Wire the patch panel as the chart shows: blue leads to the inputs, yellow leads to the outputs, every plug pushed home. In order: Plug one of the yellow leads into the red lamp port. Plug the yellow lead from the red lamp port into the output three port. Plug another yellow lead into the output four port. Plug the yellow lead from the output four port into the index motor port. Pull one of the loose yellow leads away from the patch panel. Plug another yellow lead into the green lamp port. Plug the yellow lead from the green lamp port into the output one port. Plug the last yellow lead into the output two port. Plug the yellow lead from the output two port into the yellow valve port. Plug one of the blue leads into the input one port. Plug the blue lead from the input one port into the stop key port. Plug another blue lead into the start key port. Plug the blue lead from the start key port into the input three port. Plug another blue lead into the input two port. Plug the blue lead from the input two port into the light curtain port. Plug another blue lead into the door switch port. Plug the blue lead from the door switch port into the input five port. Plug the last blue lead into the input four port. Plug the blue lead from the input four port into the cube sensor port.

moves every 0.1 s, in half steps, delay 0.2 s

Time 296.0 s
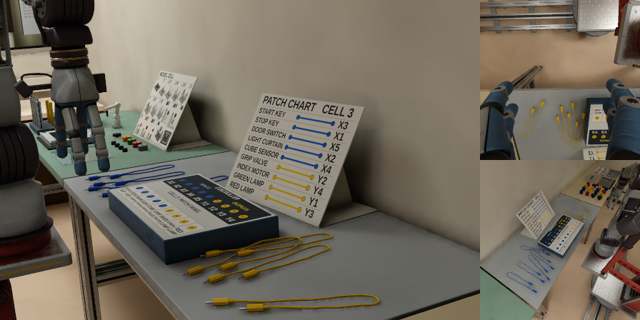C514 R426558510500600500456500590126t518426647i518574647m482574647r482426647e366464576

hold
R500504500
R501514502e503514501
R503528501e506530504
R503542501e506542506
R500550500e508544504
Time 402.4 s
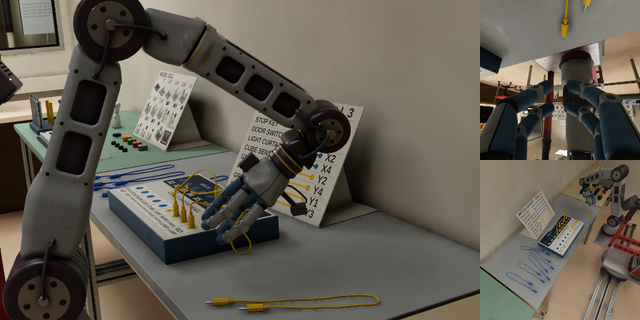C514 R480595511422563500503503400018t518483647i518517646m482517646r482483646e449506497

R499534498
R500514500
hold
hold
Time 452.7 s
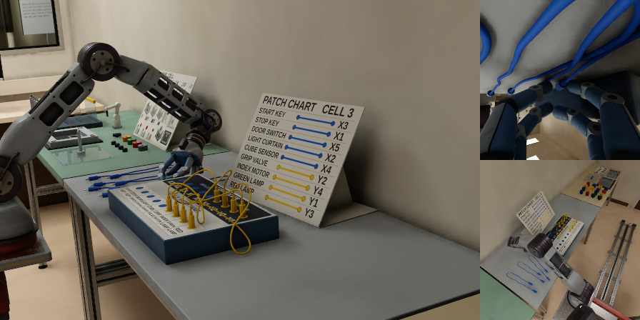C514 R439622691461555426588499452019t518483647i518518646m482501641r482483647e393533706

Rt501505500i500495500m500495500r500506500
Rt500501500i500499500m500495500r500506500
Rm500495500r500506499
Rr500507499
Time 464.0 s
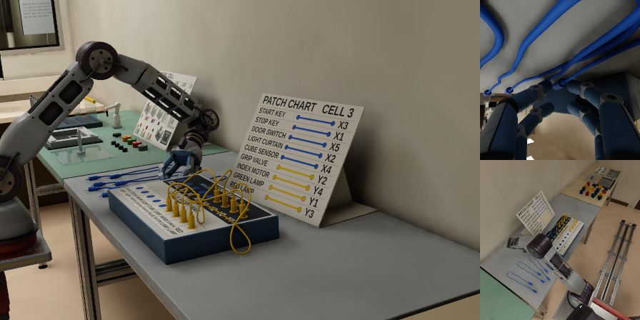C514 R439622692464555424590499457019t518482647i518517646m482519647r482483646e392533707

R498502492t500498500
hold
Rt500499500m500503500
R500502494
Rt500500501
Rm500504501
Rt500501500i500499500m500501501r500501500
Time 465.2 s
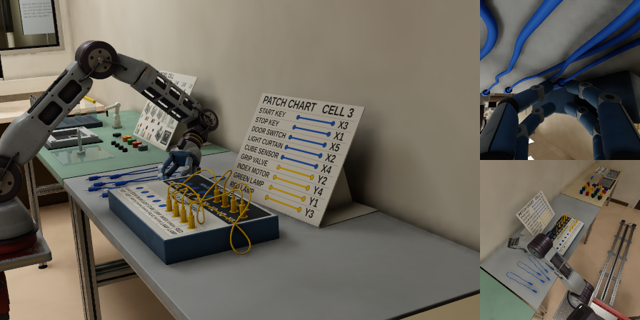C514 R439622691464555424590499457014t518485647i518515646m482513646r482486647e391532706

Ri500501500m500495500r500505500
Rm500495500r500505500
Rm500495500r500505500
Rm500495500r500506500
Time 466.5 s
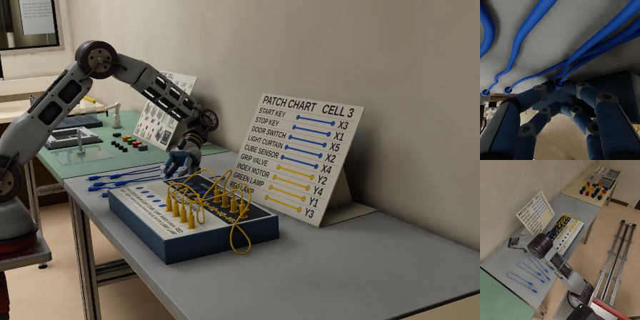C514 R439622690464555425590499456009t518487647i518512646m482506648r482495648e392532706

R497474497511502490500
R497470497518502484500
R494464496523504480500
R494456496526504477500
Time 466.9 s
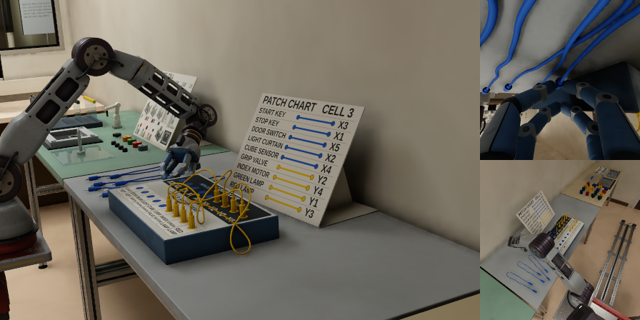C514 R439619690466559427590498456008t518487646i518512646m482506648r482495648e389528704

R496456493527504474500r500512493
R496456493529504474500t500503499i500496499
R494466496525504479500
R497480497r500513494
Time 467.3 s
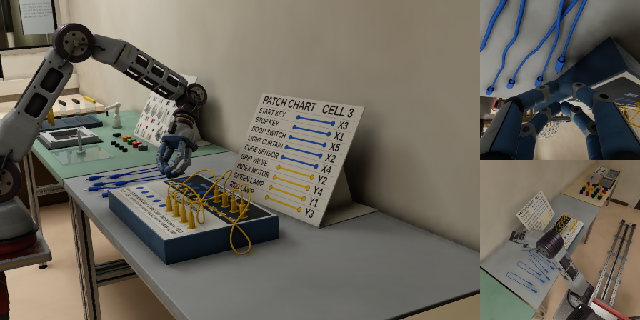C514 R438611689475576440588491453000t518492645i518505643m482506648r482495647e377517697

R500496500t500498502i500504503m500498499r500501500
Rt500501502i500500503
R500500500498500501500t500497501i500505502m500505499r500495499
R503502501492498507500t500494500i500507500m500508499r500492499
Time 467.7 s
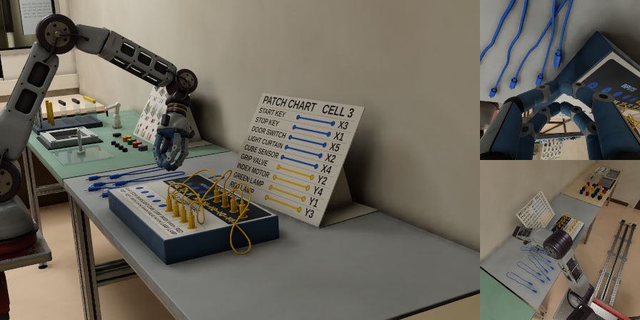C514 R437607689482584449586488450000t518492645i518506645m482506647r482494647e369512692

R506506504485498513500t500491500i500509500m500510499r500491499
R509510508477496520500r500493500
R511510507472496524500m500504500
R511512507471496526500
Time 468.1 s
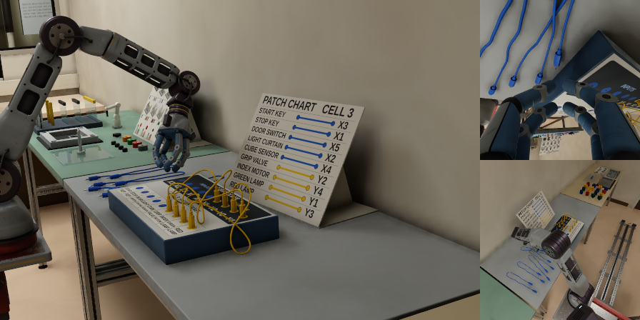C514 R438607689478580444587490451011t518486647i518513646m482513646r482487646e373514694

R509510508473496526500
R506510506477496520500
R506508504483498514500
R503504503490500508500
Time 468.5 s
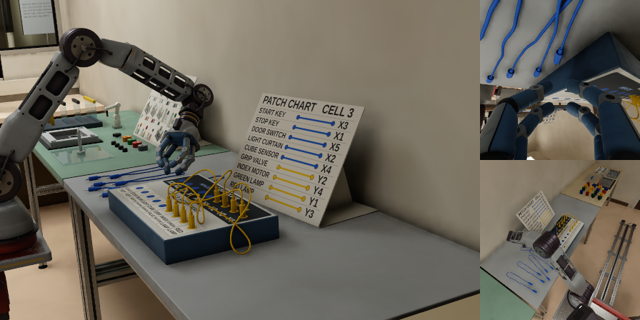C514 R439609690468563430589496456018t518483647i518517647m482516646r482483647e384524702

hold
hold
hold
hold
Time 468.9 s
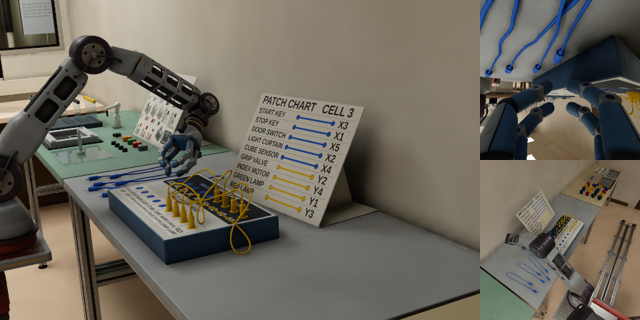C514 R440610691464555425590499456018t518483647i518517647m482516646r482483647e388528705

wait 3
Rm500496499
Rm500495498
Rm500495498
Rm500495498
Rm500495498
Rm500495498
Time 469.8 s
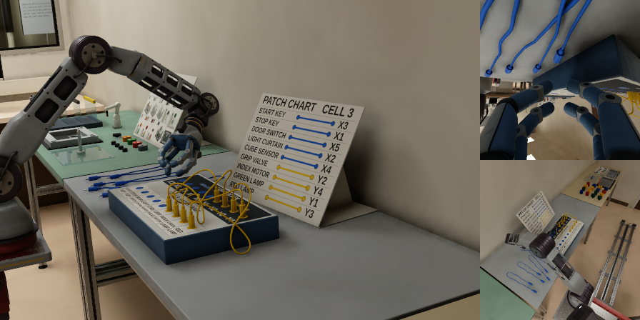C514 R440610691464555425590499456018t518483647i518517647m482512645r482483647e388528705

Rm500495498
Rm500495498
Rm500495498
Rm500495498
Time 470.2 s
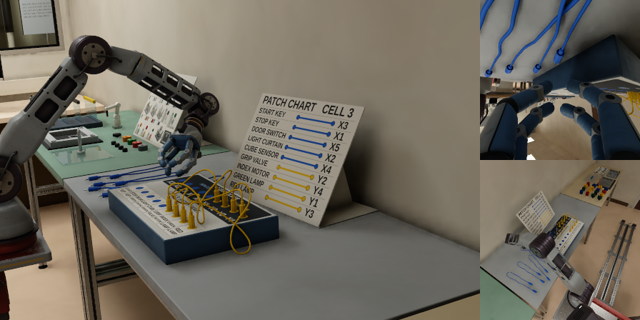C514 R440610691464555425590499456018t518483647i518517647m482507642r482483647e388528705

Rm500496498
Rm500496498
R500502500m500496498
R498510494500504500500m500496498
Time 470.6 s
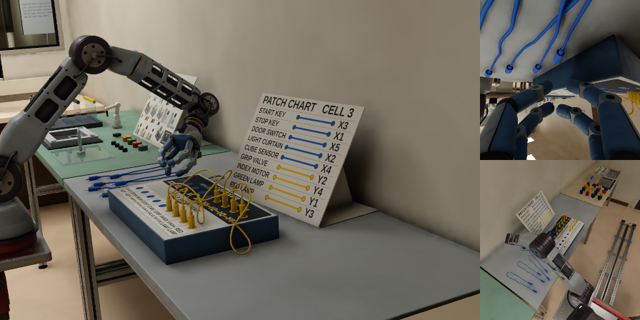C514 R440610691464555425590499456018t518483647i518517647m482501640r482483647e388528705

R498520486500510500500m500496497
R498532486500512500500m500496497
R499542492500512500500m500496497
R499544498500508500500m500496497
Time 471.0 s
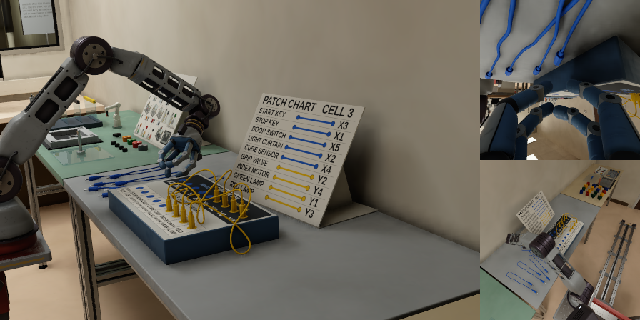C514 R440612690462555426589499453018t518483647i518517647m482496638r482483647e389529704

R499538498m500496497
R500526500m500496497
R500518500
R499510509502502499500m500498498
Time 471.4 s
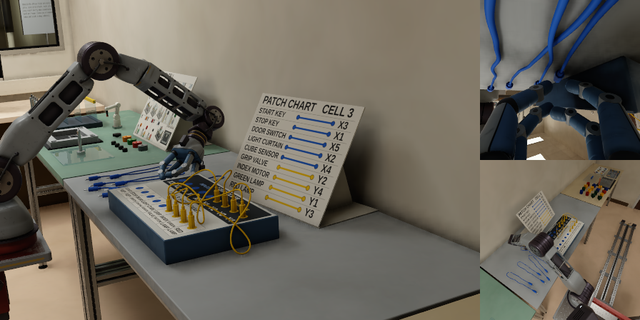C514 R439620689458555428586499449017t518483647i518516647m482493634r482482647e393533704

R497504516502504499500m500498498
R498500513500504500500
Rm500498498
hold
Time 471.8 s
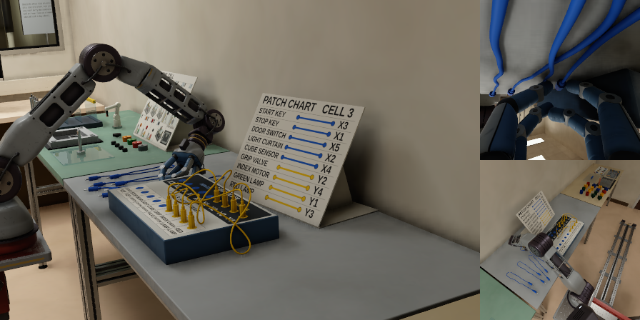C514 R439622690457555429585499447018t518483647i518516647m482490632r482482647e394534705

Rm500499498
Rt500502500i500498500m500521515r500502500
Rt500505500i500495500m500519516r500506500
R497500499i500495500m500515512
